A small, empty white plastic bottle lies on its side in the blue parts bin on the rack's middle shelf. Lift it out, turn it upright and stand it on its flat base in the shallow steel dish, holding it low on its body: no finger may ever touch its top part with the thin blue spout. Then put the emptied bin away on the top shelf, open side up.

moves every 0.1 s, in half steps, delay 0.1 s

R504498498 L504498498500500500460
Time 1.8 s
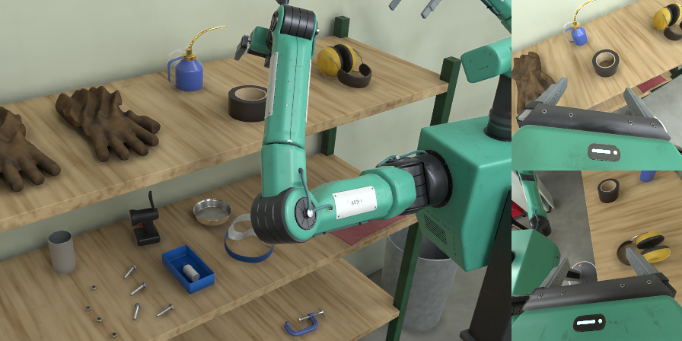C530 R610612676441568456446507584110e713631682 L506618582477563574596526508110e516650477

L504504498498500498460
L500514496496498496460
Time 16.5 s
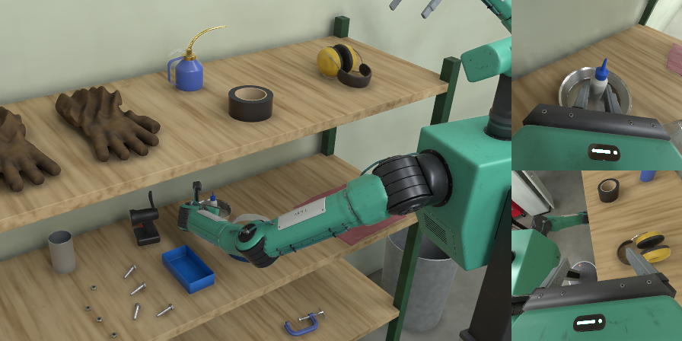C530 R610612676441568456446507584110e713631682 L475787684530542586594500467027e509733565

hold
hold
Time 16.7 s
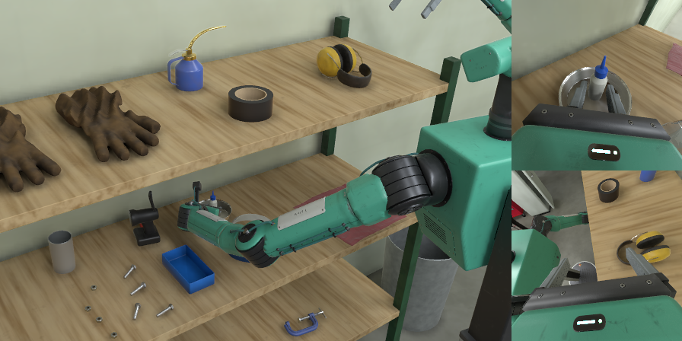C530 R610612677441568456446507584110e713631682 L475787685530542586594499467041e509733565

L504494498
hold
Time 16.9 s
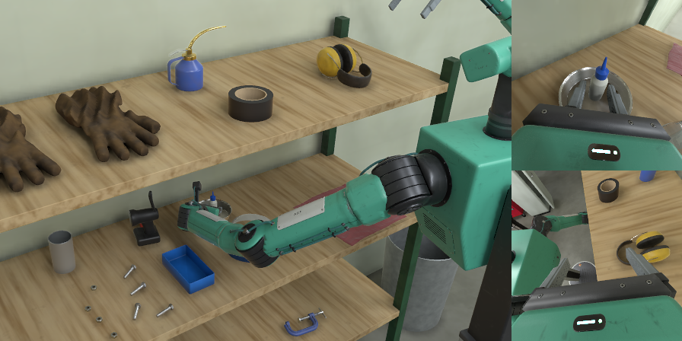C530 R610612677441568456446507584110e713631682 L475787685530542586594499467041e509733565

L499488490
L497480480
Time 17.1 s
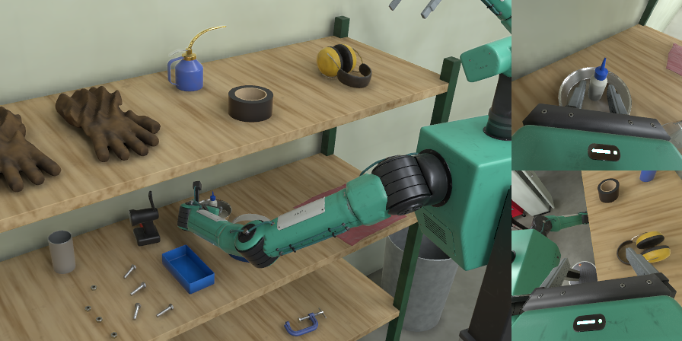C530 R610612676441568456446507584110e713631682 L475787685530542586594500467041e509733564

L490466465
L485456451
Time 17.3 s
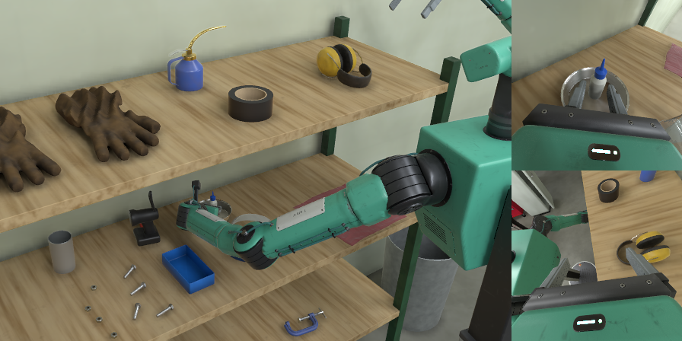C530 R610612677441568456446507584110e713631682 L475785682530542586594500467041e508733562

L478440433498498500500
L475434423494494498489
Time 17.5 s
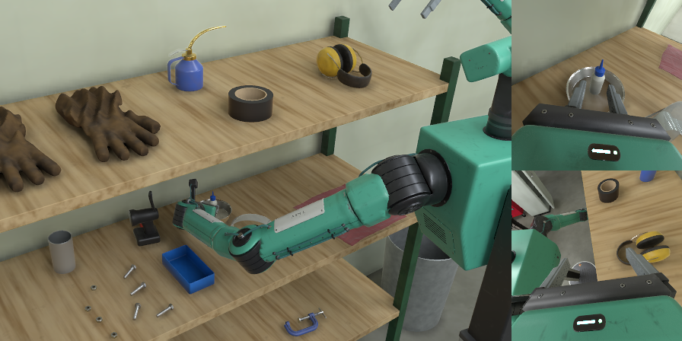C530 R610612677441568456446507584110e713631682 L472780676530542585594499467041e505731555

L473440426488486499500
L476452435482480497500
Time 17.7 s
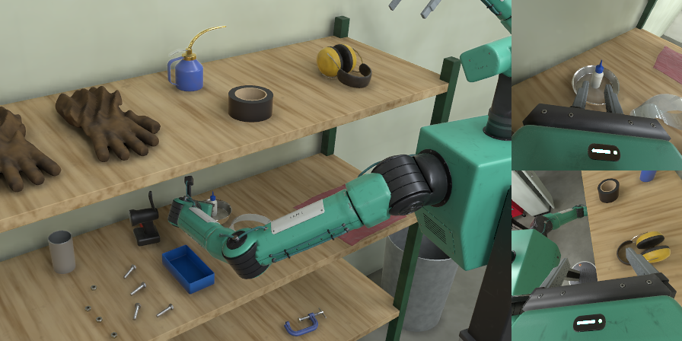C530 R610612676441568456446507584110e713631682 L469773668527545585596498470030e501726545

L480462441476476498500
L482468441474474498500
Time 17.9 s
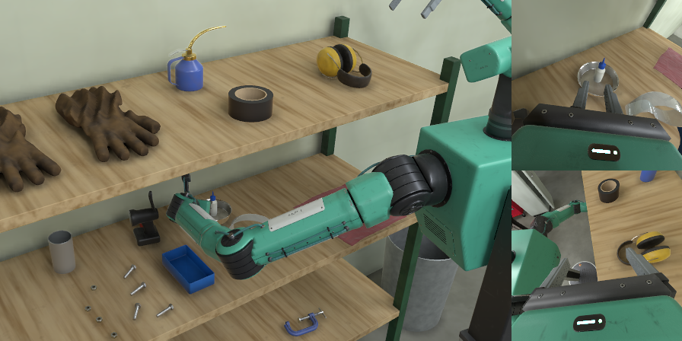C530 R610611676441568456446507584110e713631682 L466769661521551583598495479030e498719537

L484474433476474498500
L487476425476474498500
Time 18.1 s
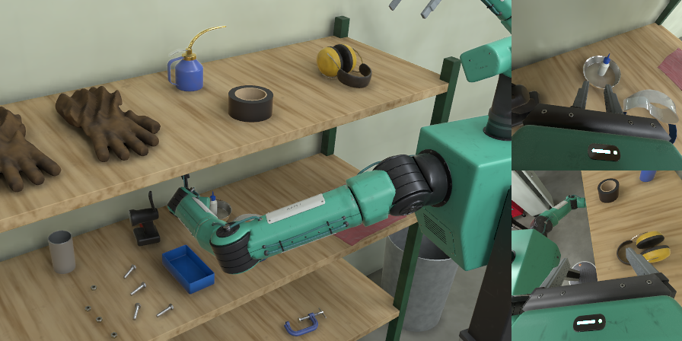C530 R610612677441568456446507584110e713631682 L464766655513559580599493489030e494710530

L488476411476476498500
L489476396474476500500
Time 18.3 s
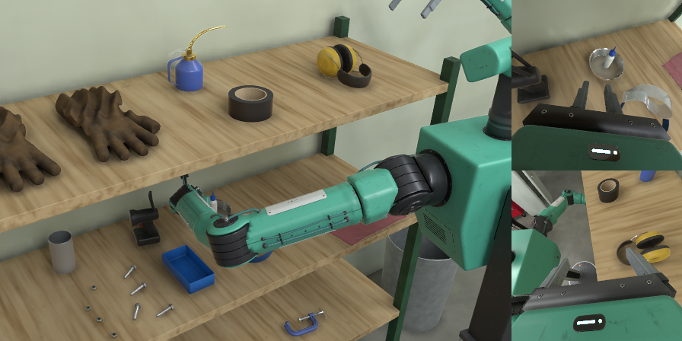C530 R610612677441568456446507584110e713631682 L463764647506566575600492499030e492700524

L491482386474474500500
L491488388476474498500
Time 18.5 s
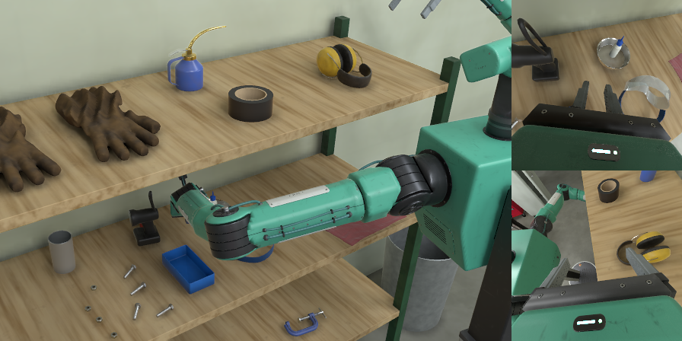C530 R610612676441568456446507584110e713631682 L461762635500573568599492509030e492690517

L489500396476474498500
L488508409476472498500
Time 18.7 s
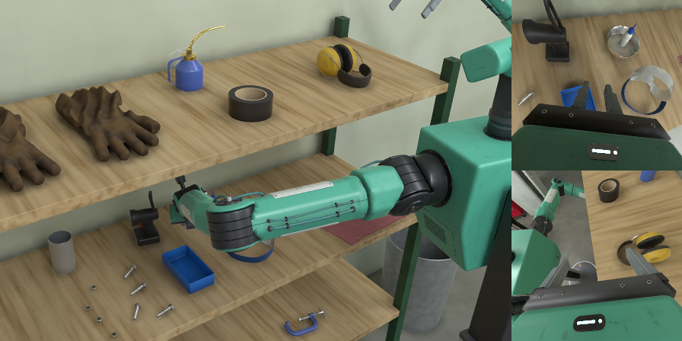C530 R610611676441568456446507584110e713631682 L460761623494579561598492520030e492680510

L489518421476470496500
L488520431476470496500
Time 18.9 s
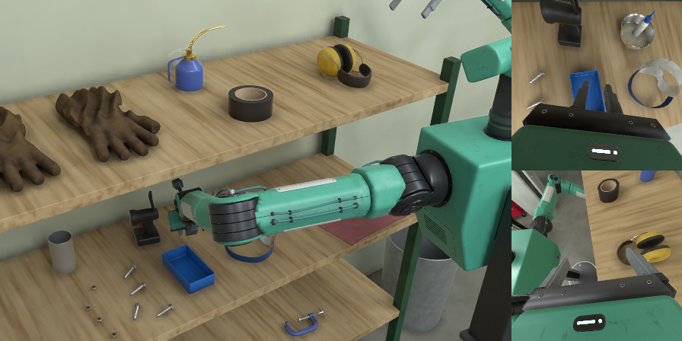C530 R610612676441568456446507584110e713631682 L458763614488584553595494530030e493673507

L488526437478470495500
L488528443478472495500
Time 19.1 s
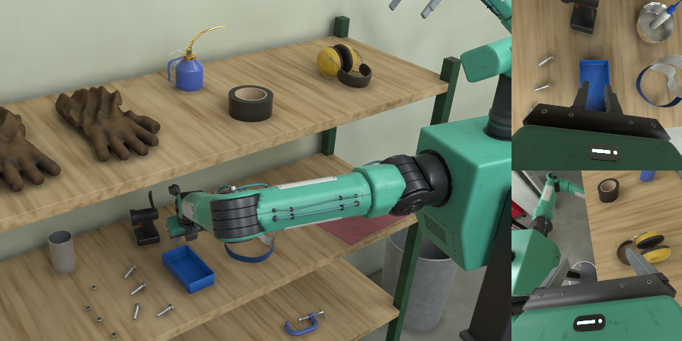C530 R610612677441568456446507584110e713631682 L457765607484588544591495541030e494671506

L491532454482476497500
L492532468486480497500
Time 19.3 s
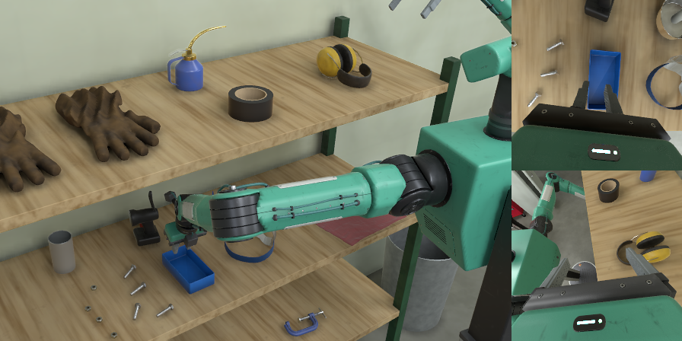C530 R610612676441568456446507584110e713631682 L455769601482592535586497551030e494670506

L495528484490488499500
L496522496
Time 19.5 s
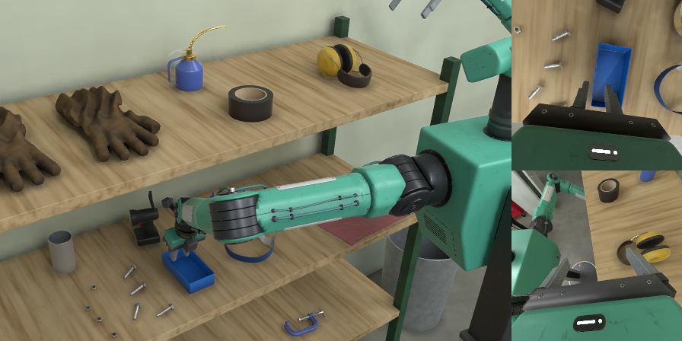C530 R610612676441568456446507584110e713631682 L454773598481594530583499556030e494672506

L500512500498498500500
hold
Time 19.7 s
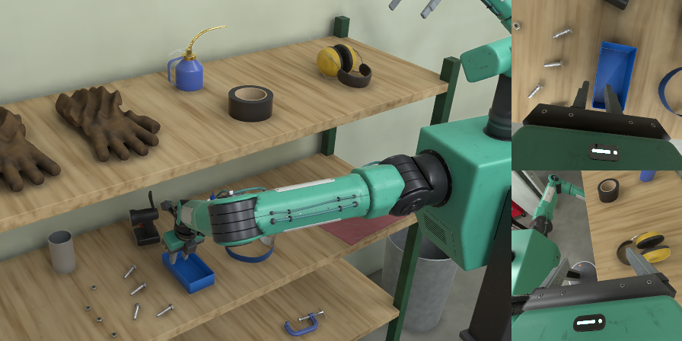C530 R610612677441568456446507584110e713631682 L454775598481594529582500557030e493674507

hold
hold
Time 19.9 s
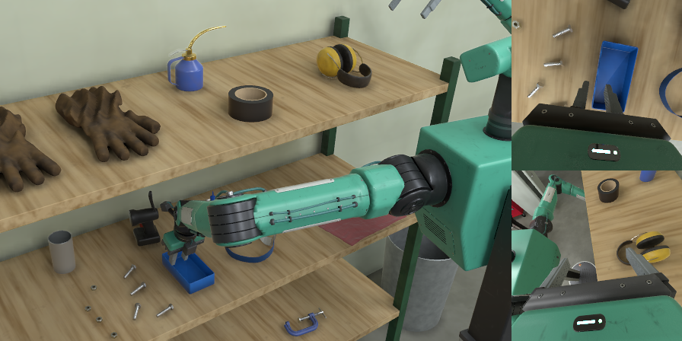C530 R610612676441568456446507584110e713631682 L453775598480594528582500557030e493675508

L502504502500500500495
L500514504
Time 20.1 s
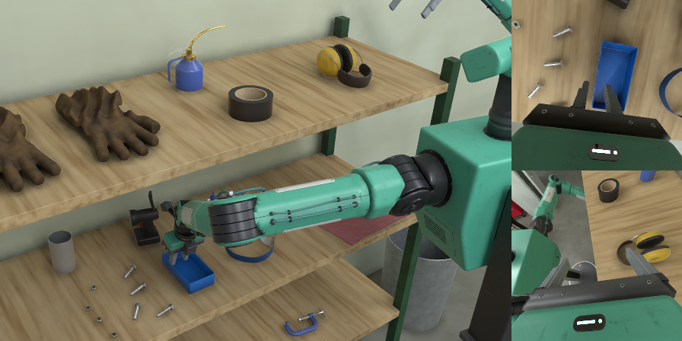C530 R610612676441568456446507584110e713631682 L453775598480594528582500557027e493675508

L499528508500500500497
L497540510
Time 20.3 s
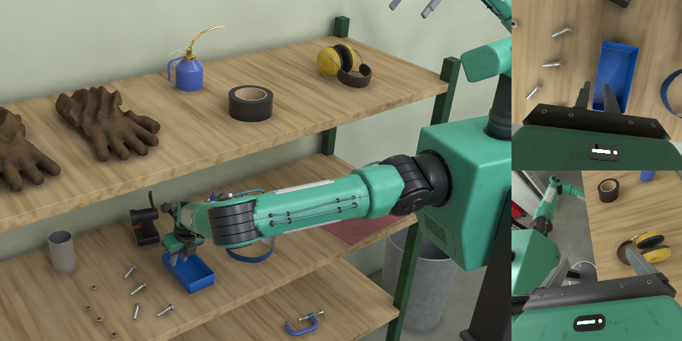C530 R610612676441568456446507584110e713631682 L453777599481594528582500557022e493676508

L495546512500498500500
L495544512
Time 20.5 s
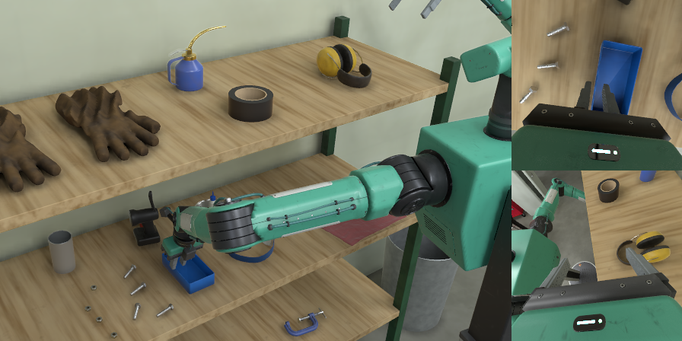C530 R610612676441568456446507584110e713631682 L452782600481594528582500557022e493680510

L495536510
L496528506
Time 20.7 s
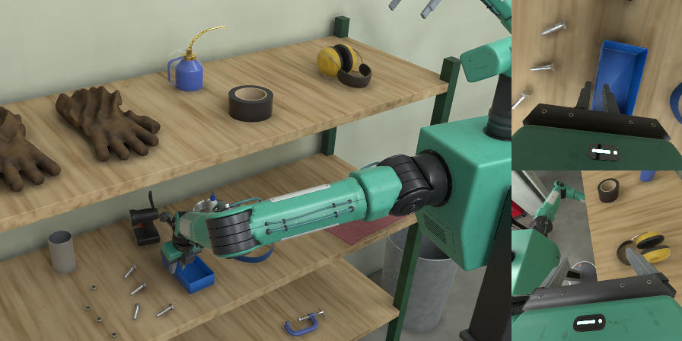C530 R610612676441568456446507584110e713631682 L452787602481594528581499558022e492685512

L498520504
L500514504
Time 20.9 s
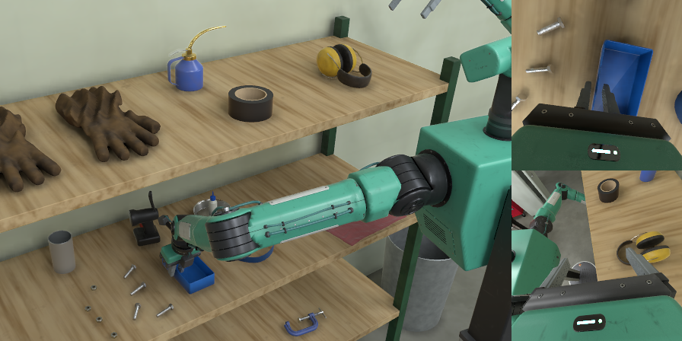C530 R610612676441568456446507584110e713631682 L451790602481594528581500558022e492688513

L500506502
hold
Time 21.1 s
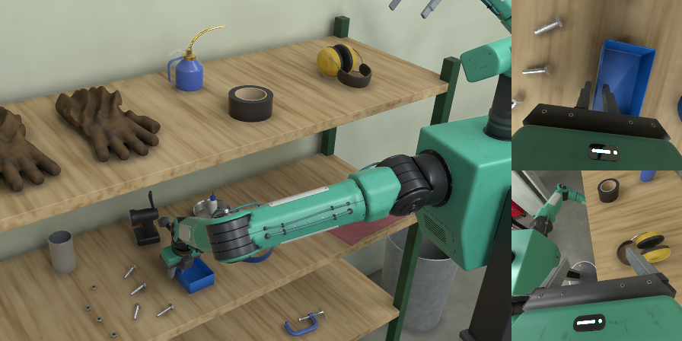C530 R610612676441568456446507584110e713631682 L451792603481594528581500558022e492690514

hold
L504496500500500500495
hold
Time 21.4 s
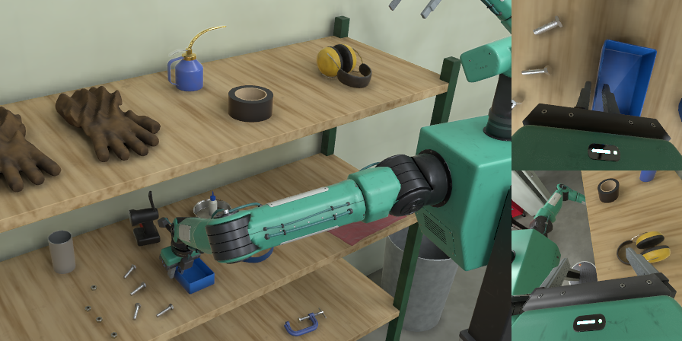C530 R610612676441568456446507584110e713631682 L451792603481594528581500558022e492690514

L502496498502500500495
hold
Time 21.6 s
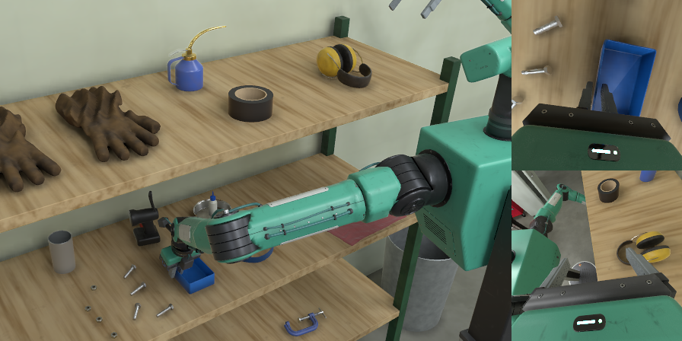C530 R610612676441568456446507584110e713631682 L451792603481594528581500558017e492690514

L502498498500500502497
hold
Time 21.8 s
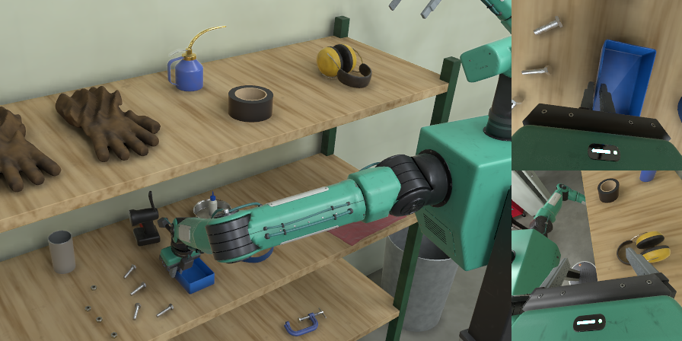C530 R610612676441568456446507584110e713631682 L451792603481594528581499558012e492690514

L504498500500500500497
hold
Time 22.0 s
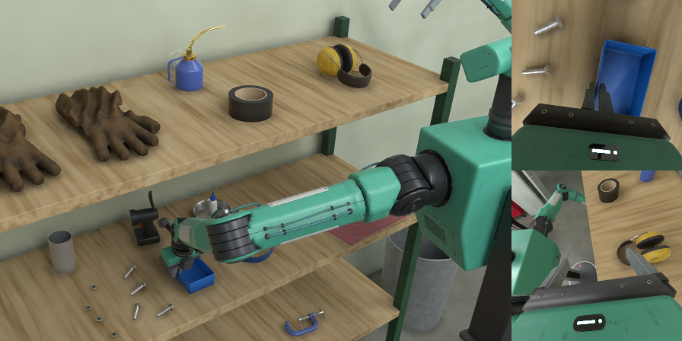C530 R610612676441568456446507584110e713631682 L451792603480594528581500558008e492690514

L502496500500500500497
hold
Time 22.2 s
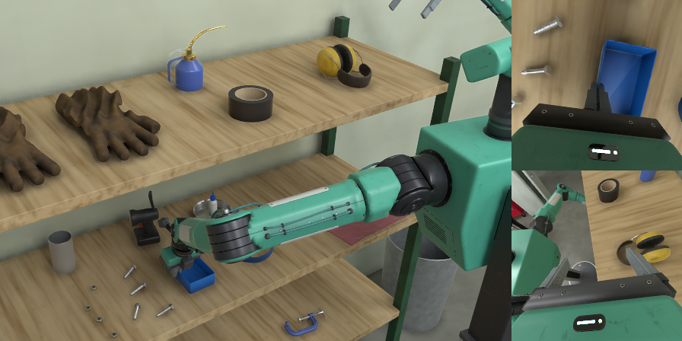C530 R610612676441568456446507584110e713631682 L451792603480594528581499558002e492690514

hold
L502490498500500500505
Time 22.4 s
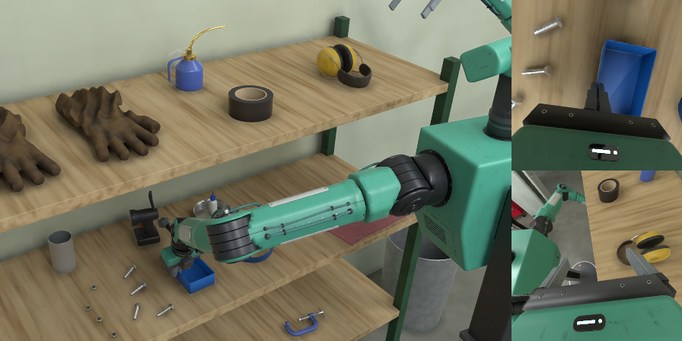C530 R610612676441568456446507584110e713631682 L451792603480594528581500558002e492690514

L502480498
L504464498
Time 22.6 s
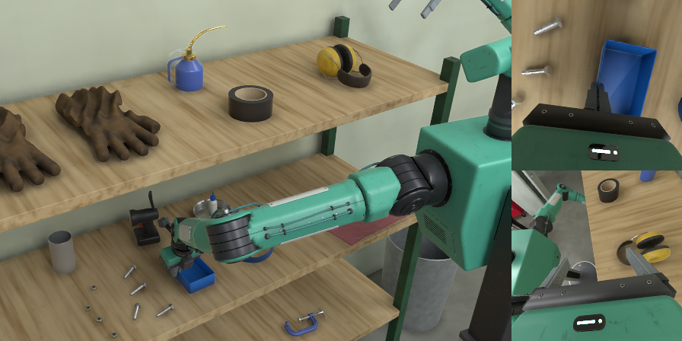C530 R610612676441568456446507584110e713631682 L451792603480594528581500558002e492690514

L504450498
L504442498
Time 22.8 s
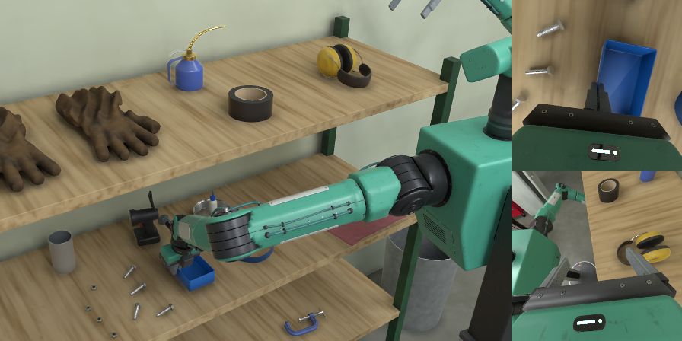C530 R610612676441568456446507584110e713631682 L451789603480594528581500558002e492688513

L502444500
L502458500
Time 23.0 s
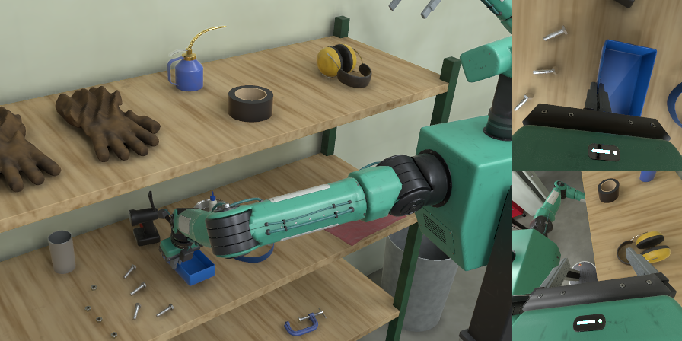C530 R610612676441568456446507584110e713631682 L451783603480594528581500558002e492684512

L502474500
L504486500
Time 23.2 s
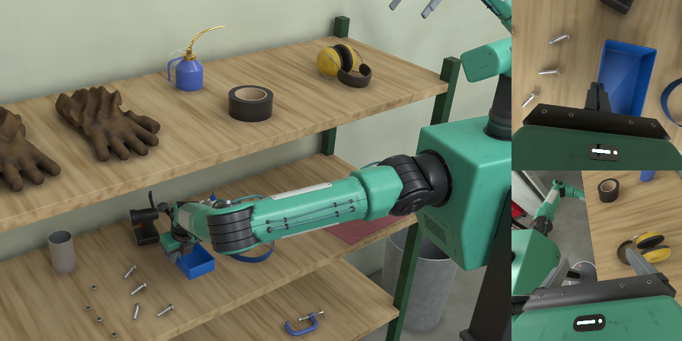C530 R610612676441568456446507584110e713631682 L450778603480594528581500558002e492682511

hold
hold
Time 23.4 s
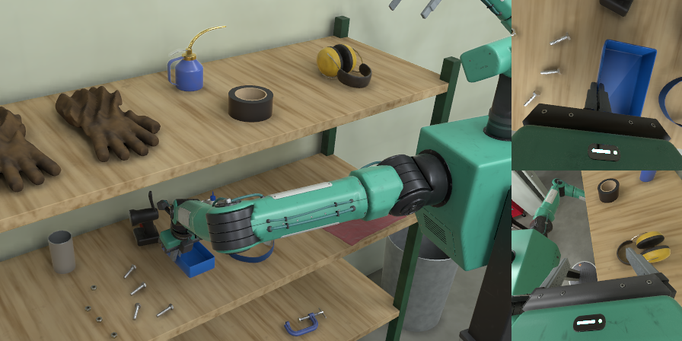C530 R610612676441568456446507584110e713631682 L451777603480594528582500558002e492681511

hold
L503492488500496500500
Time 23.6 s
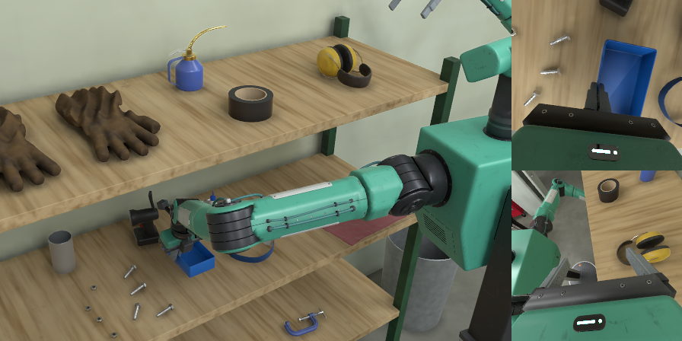C530 R610612676441568456446507584110e713631682 L451777603480594528581500558002e492681511

L502486476500492500500
L501478458502486500500
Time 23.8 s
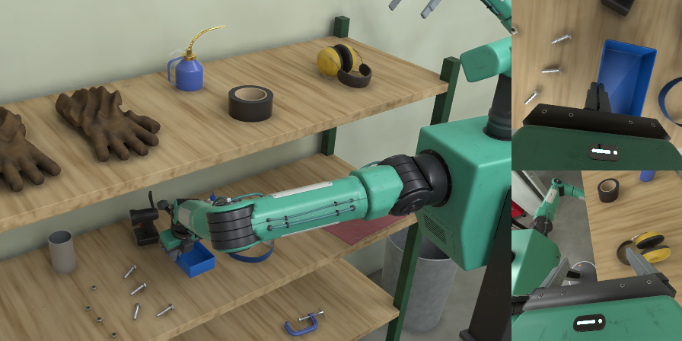C530 R610612677441568456446507584110e713631682 L451776602480594528580500560002e493680510

L502468442502482500500
L503458422502478502500
